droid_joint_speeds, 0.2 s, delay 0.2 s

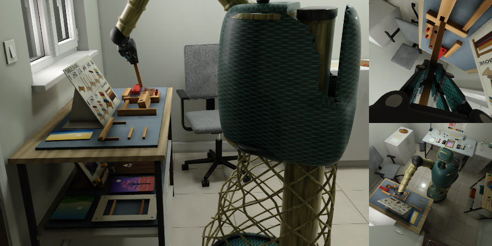R joints 145 -13 1 108 -65 -52 118, 763 -306 1047, 22 -79 -57, 89 40 -21, 15. Torso joints 594. Base. Camera -242 1325 1347, 39 -86 -33, -92 -40 -2

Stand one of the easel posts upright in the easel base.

[-0.06, 0.12, 0.10, 0.03, -0.17, -0.11, 0.15, 1.00, 0.001, 0.000, 0.000, 0.00]
